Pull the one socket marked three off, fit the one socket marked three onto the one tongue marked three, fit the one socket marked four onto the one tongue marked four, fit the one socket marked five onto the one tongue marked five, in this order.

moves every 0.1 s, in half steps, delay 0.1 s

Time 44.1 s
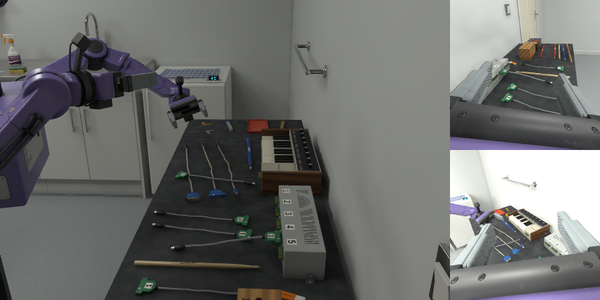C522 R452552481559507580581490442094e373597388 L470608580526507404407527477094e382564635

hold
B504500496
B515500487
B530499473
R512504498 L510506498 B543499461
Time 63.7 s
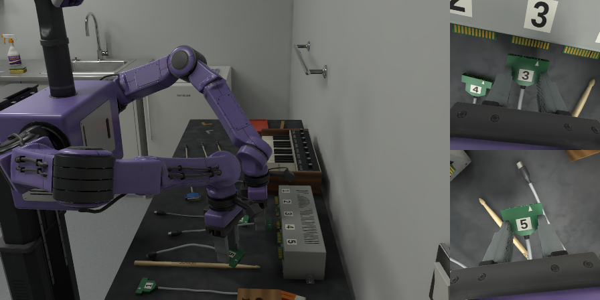C522 R499655462508600496453500412038e443574404 L522665511509600499493500400039e472561561

hold
hold
hold
hold
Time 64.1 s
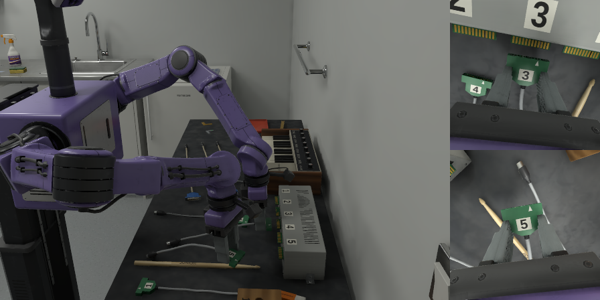C522 R499655462508600496453500412038e443574404 L522665511509600499493500400039e472561561

hold
hold
hold
hold
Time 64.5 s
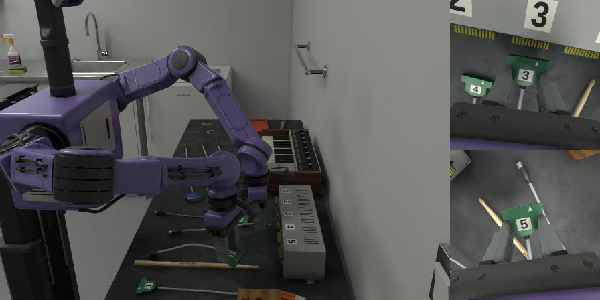C522 R499655462508600496453500412038e443574404 L522665511509600499493500400039e472561561

hold
hold
hold
hold
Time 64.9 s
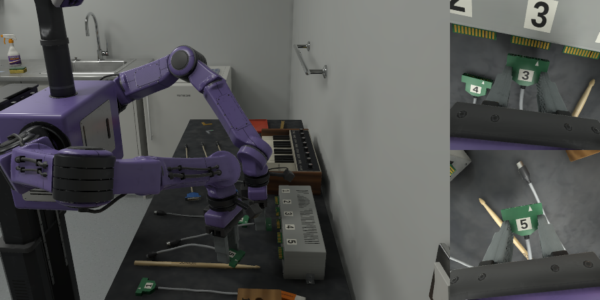C522 R499655462508600496453500412038e443574404 L522665511509600499493500400039e472561561

hold
hold
hold
hold
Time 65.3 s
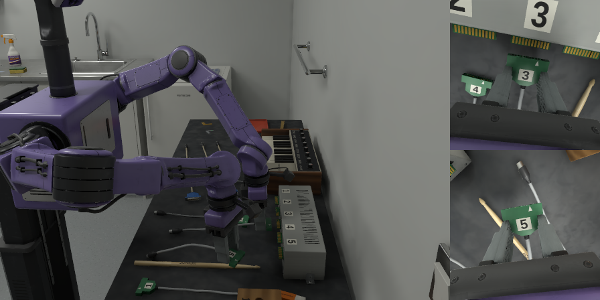C522 R499655462508600496453500412038e443574404 L522665511509600499493500400039e472561561

hold
hold
hold
hold
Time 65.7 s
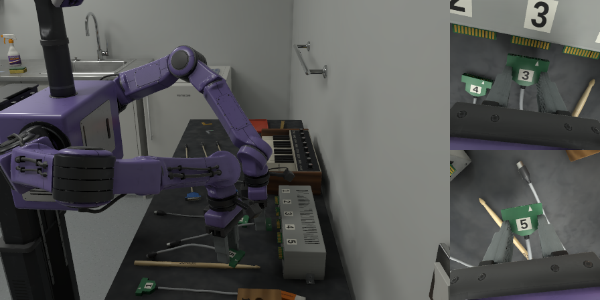C522 R499655462508600496453500412038e443574404 L522665511509600499493500400039e472561561

hold
hold
hold
hold
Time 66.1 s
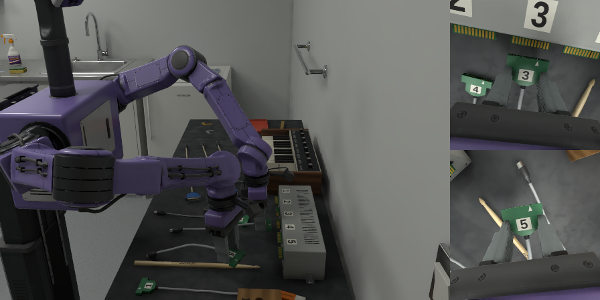C522 R499655462508600496453500412038e443574404 L522665511509600499493500400039e472561561

hold
hold
hold
hold
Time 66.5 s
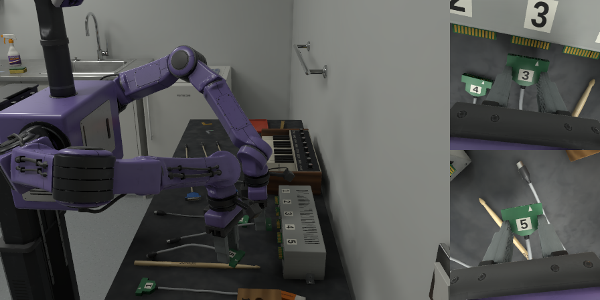C522 R499655462508600496453500412038e443574404 L522665511509600499493500400039e472561561

hold
hold
hold
hold
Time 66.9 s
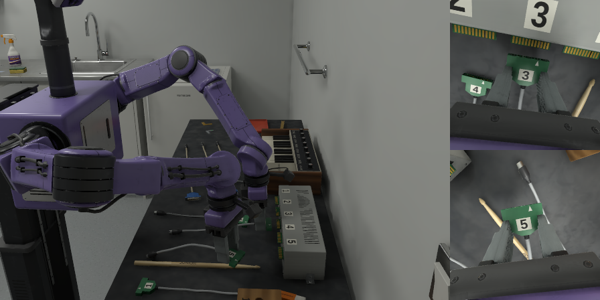C522 R499655462508600496453500412038e443574404 L522665511509600499493500400039e472561561

hold
hold
hold
hold
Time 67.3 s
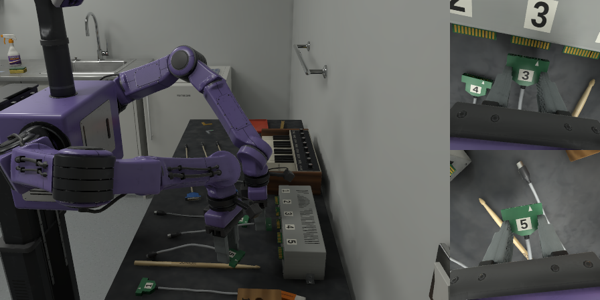C522 R499655462508600496453500412038e443574404 L522665511509600499493500400039e472561561

hold
hold
hold
hold
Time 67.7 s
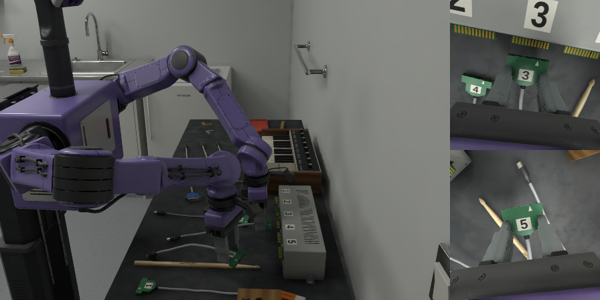C522 R499655462508600496453500412038e443574404 L522665511509600499493500400039e472561561

hold
hold
hold
hold
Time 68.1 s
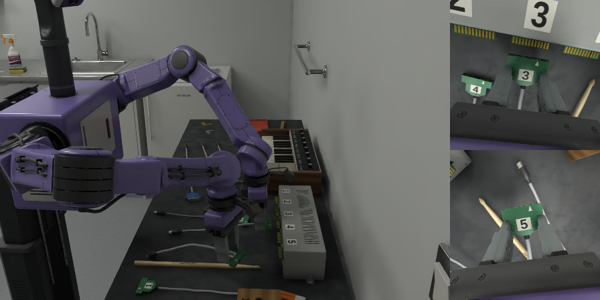C522 R499655462508600496453500412038e443574404 L522665511509600499493500400039e472561561

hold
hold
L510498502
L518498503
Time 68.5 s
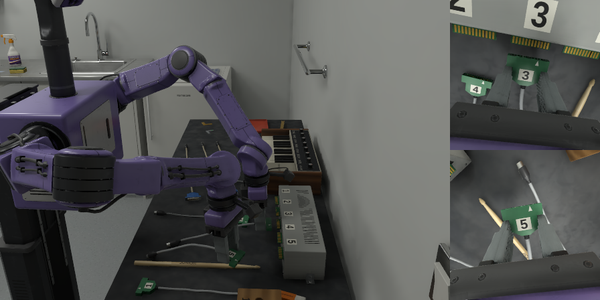C522 R499655462508600496453500412038e443574404 L522665511509600499493500400039e472561561

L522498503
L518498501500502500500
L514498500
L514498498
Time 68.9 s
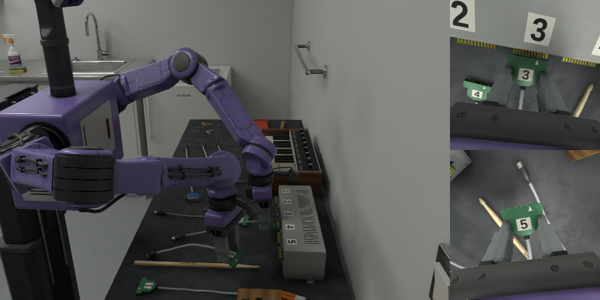C522 R499655462508600496453500412038e443574404 L525665512508600499492500400039e472562562

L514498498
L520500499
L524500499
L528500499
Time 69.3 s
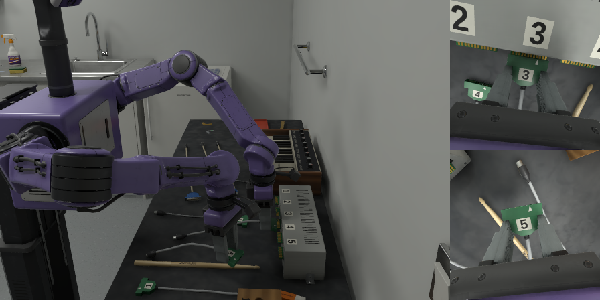C522 R499655462508600496453500412038e443574404 L526665512507600500492500400039e473564561

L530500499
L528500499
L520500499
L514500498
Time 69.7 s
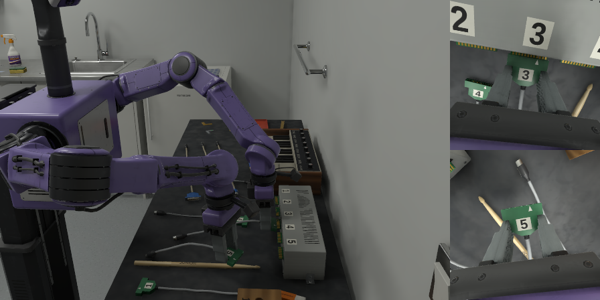C522 R498655462508600496453500412038e443574404 L526665512505600500492500400039e473565561

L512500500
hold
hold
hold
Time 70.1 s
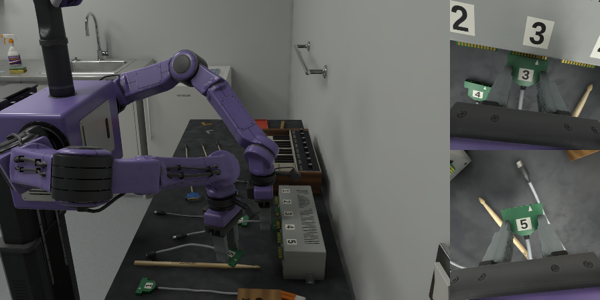C522 R499655462508600496453500412038e443574404 L526665512507600500492500400039e473564561

hold
hold
hold
L512500498
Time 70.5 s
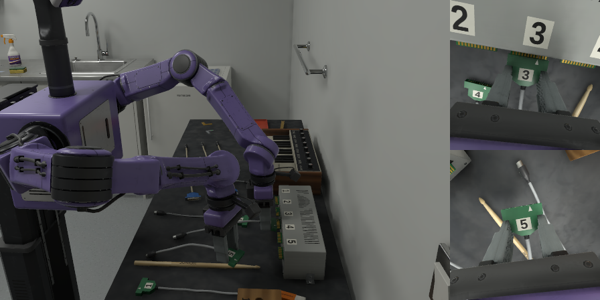C522 R499655462508600496453500412038e443574404 L526665512507600500492500400039e473564562

L506500498498500496500
L496500500498500492500
L488502500498500484500
L484502500499500472500
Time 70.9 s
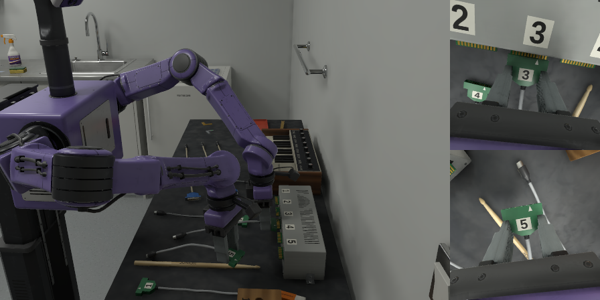C522 R499655462508600496453500412038e443574404 L526665512510600499492500400039e473563562

L484502500499500470500
L490500500499500478500
hold
hold
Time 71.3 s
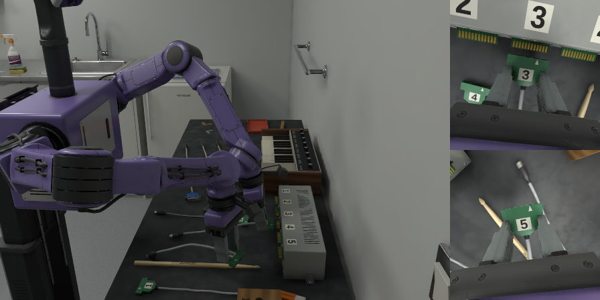C522 R499655462508600496453500412038e443574404 L524665512524597499492501400039e469556559

hold
hold
L498498500
hold
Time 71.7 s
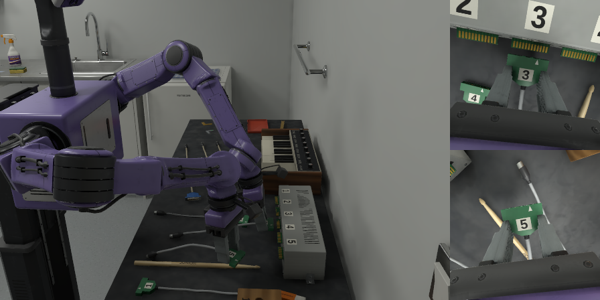C522 R499655462508600496453500412038e443574404 L524666512524597499492500400039e469556559

hold
hold
hold
hold
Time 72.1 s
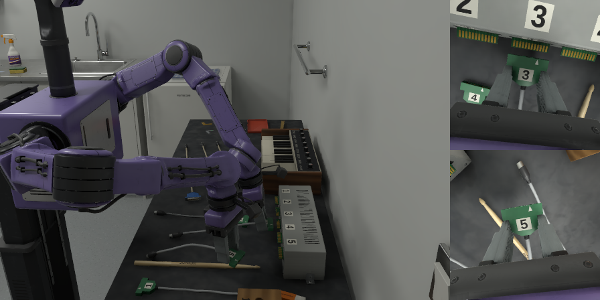C522 R499655462508600496453500412038e443574404 L524666512524597499492500400039e469556559

hold
hold
hold
hold
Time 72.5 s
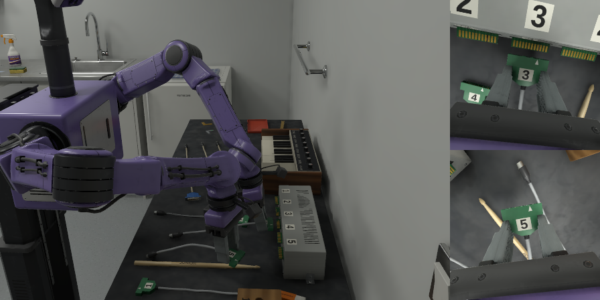C522 R499655462508600496453500412038e443574404 L524666512524597499492500400039e469556559

hold
hold
hold
hold
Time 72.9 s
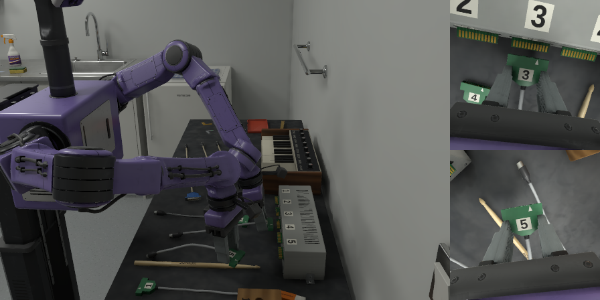C522 R499655462508600496453500412038e443574404 L524666512524597499492500400039e469556559

hold
hold
hold
hold
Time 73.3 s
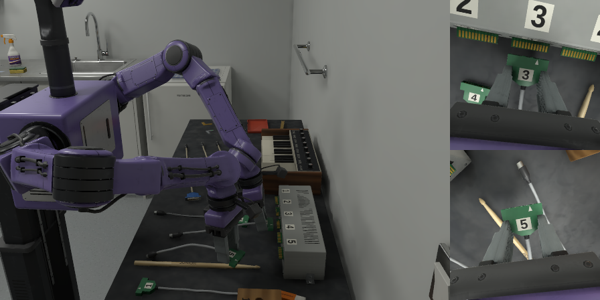C522 R499655462508600496453500412038e443574404 L524666512524597499492500400039e469556559

hold
hold
hold
hold
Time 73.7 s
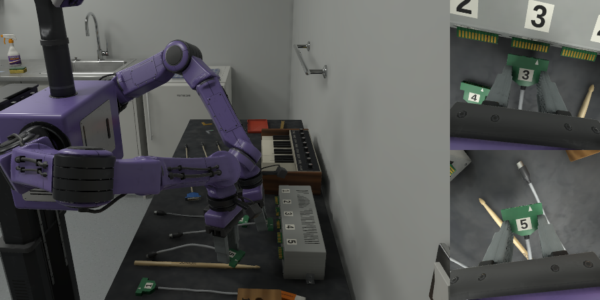C522 R499655462508600496453500412038e443574404 L524666512524597499492500400039e469556559

hold
hold
hold
hold
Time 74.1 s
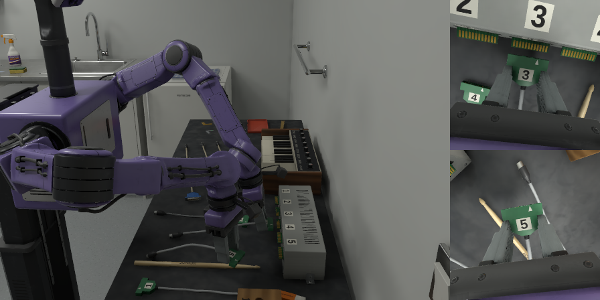C522 R499655462508600496453500412038e443574404 L524666512524597499492500400039e469556559

hold
hold
hold
hold
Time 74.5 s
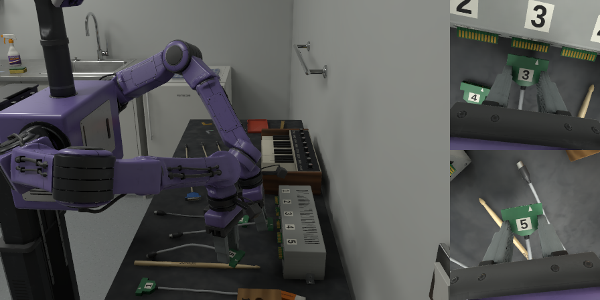C522 R499655462508600496453500412038e443574404 L524666512524597499492500400039e469556559

hold
hold
hold
hold
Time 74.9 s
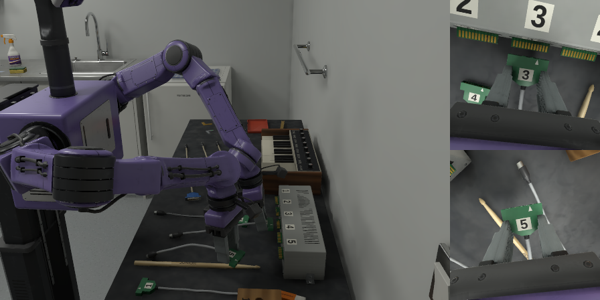C522 R499655462508600496453500412038e443574404 L524666512524597499492500400039e469556559

hold
hold
hold
hold
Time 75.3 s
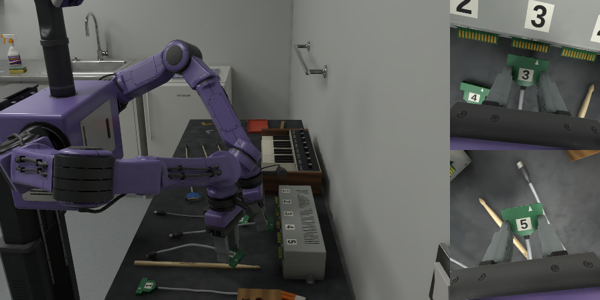C522 R499655462508600496453500412038e443574404 L524666512524597499492500400039e469556559

hold
hold
hold
hold
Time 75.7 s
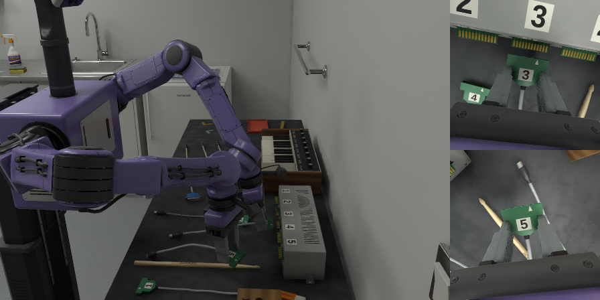C522 R499655462508600496453500412038e443574404 L524666512524597499492500400039e469556559

L504500500
L510500500500500498500
L514500500
L514498500
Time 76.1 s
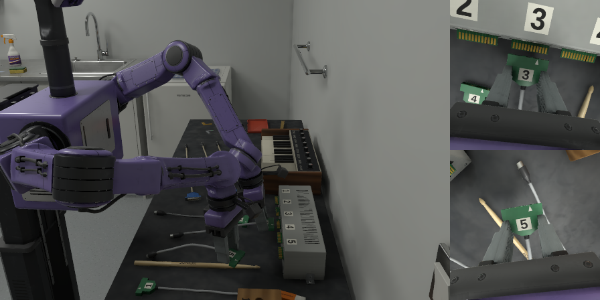C522 R499655462508600496453500412038e443574404 L524666512525597499492500400039e469556559

L514498498
L514498498
L514500498
L518500499
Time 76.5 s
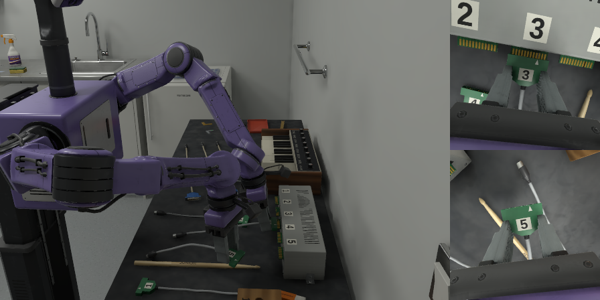C522 R499655462508600496453500412038e443574404 L526666512525597499492501400039e469557559

L522500499
L524500499
L522500499
hold
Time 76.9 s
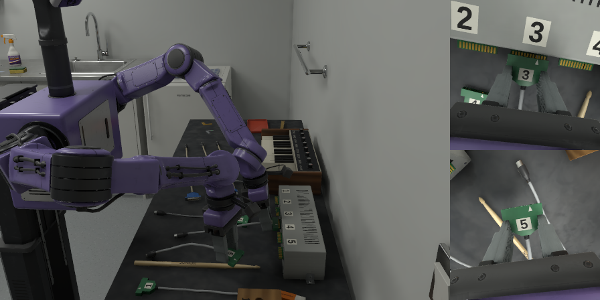C522 R499655462508600496453500412038e443574404 L527665512524597499492501400039e470559559

L510500498e494494494
L498500500e492490492
L496500500e492490494
Le496494498
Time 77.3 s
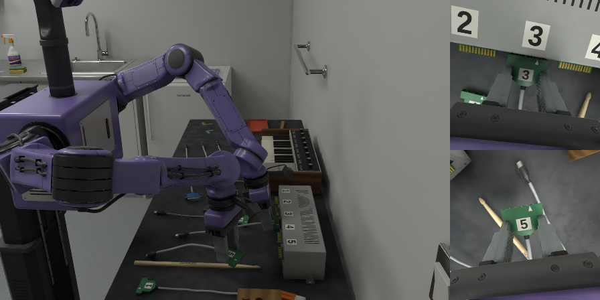C522 R499655462508600496453500412038e443574404 L528666511525597499492500400039e470559559

hold
hold
hold
hold
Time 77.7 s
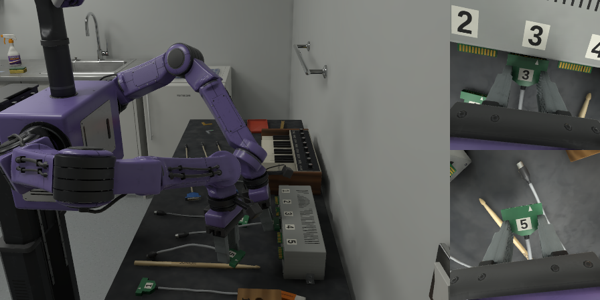C522 R499655462508600496453500412038e443574404 L528666511525597499492500400039e470558559

hold
hold
hold
hold
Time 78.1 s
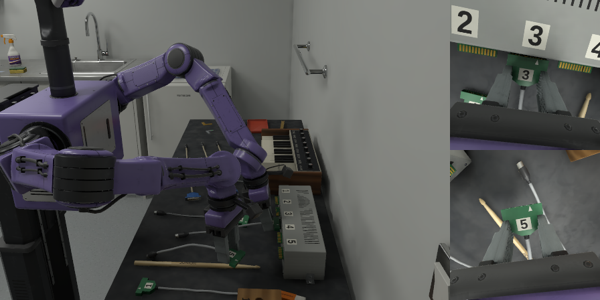C522 R499655462508600496453500412038e443574404 L528666511525597499492501400039e470558559

L498500500500500500516
L498496500
L494474502
L486454508500502502500
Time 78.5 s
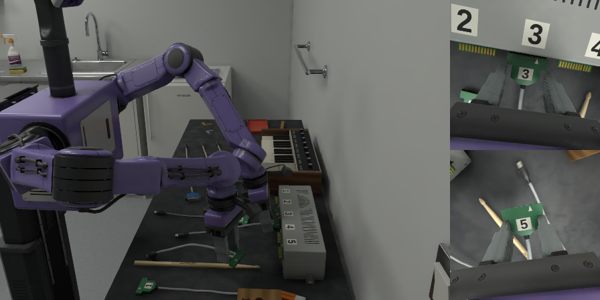C522 R499655462508600496453500412038e443574404 L528665511525597499492501400055e470558559

L465444527500504506500
L444450550502508512500e476440553
L428468576502510516500
L419486592503514520500
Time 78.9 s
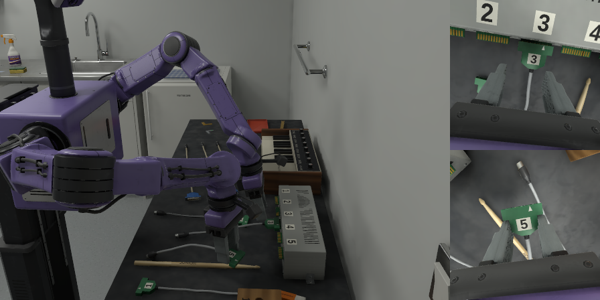C522 R499655462508600496453500412038e443574404 L522657516522597498490500401055e467551564

L417504597503514522500
L423520592503514520500
L442544566502510516500
L465560539
